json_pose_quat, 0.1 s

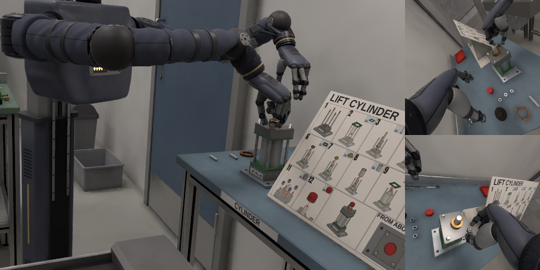R 603 110 169, -7 21 -97, 96 28 -1, 10, tips 16 29 124, 15 65 125, 7 44 67, -10 42 60, -22 41 54. L 545 329 216, 0 0 -100, -87 49 0, 90, tips 15 6 124, 24 -99 125, 7 -99 125, -10 -40 66, -22 -39 59. Base. Camera 1056 -956 427, -51 82 -26, 83 54 9
{"right": {"position": [0.603, 0.110, 0.169], "rotation": [0.092, -0.597, -0.794, -0.065], "gripper": 0.010, "thumb": [0.016, 0.029, 0.124], "index": [0.015, 0.065, 0.125], "middle": [0.007, 0.044, 0.067], "ring": [-0.010, 0.042, 0.060], "little": [-0.022, 0.041, 0.054]}, "left": {"position": [0.545, 0.329, 0.216], "rotation": [0.002, 0.504, -0.864, 0.001], "gripper": 0.090, "thumb": [0.015, 0.006, 0.124], "index": [0.024, -0.099, 0.125], "middle": [0.007, -0.099, 0.125], "ring": [-0.010, -0.040, 0.066], "little": [-0.022, -0.039, 0.059]}, "base": [0.000, 0.000, 0.000]}

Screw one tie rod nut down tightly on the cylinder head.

{"right": {"position": [0.602, 0.111, 0.171], "rotation": [0.083, -0.432, -0.897, -0.039], "gripper": 0.011, "middle": [0.006, 0.044, 0.070], "ring": [-0.010, 0.041, 0.063], "little": [-0.021, 0.039, 0.058]}, "left": {"position": [0.544, 0.329, 0.216], "thumb": [0.015, 0.007, 0.124], "little": [-0.021, -0.039, 0.059]}}
